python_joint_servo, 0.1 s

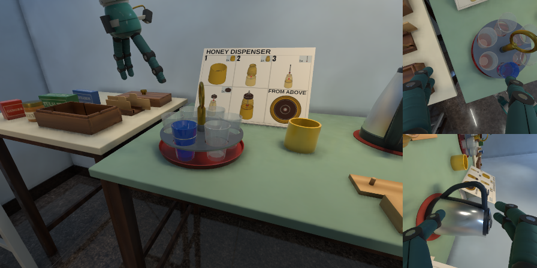R joints 74 85 -122 33 -130 -89 -120, 516 -609 181, 71 65 -27, 19 20 96, 90, tips 0 -54 146, 12 53 146, -12 52 147. L joints 117 44 -98 56 -65 67 -100, 682 131 197, 19 -18 -96, -67 -74 0, 126, tips 0 75 146, 12 -74 146, -12 -74 147. Torso joints 435. Base. Head -2 24. Camera 196 -3 246, 91 -3 -41, -3 -100 0
right.servo_j([1.291, 1.487, -2.122, 0.577, -2.264, -1.548, -2.094])
right.gripper.move(0.090)
right.move_thumb(0.000, -0.054, 0.146)
right.move_index(0.012, 0.053, 0.146)
right.move_middle(-0.012, 0.052, 0.147)
left.servo_j([2.040, 0.774, -1.709, 0.975, -1.134, 1.170, -1.745])
left.gripper.move(0.126)
left.move_thumb(0.000, 0.075, 0.146)
left.move_index(0.012, -0.074, 0.146)
left.move_middle(-0.012, -0.074, 0.147)
torso.move(0.435)
base.move(0.000, 0.000, 0.000)
head.move(-0.034, 0.419)

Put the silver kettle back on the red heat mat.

finish()
